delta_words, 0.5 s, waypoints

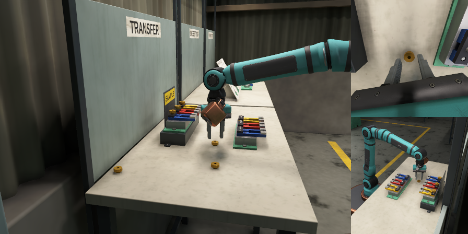R 152 364 1056, 0 100 0, 100 0 9, 38. Base. Camera 406, 0 26 97, 100 2 0

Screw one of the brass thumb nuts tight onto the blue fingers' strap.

R left 1 down 28 near 1 tipaway 0 open 2 B500500500
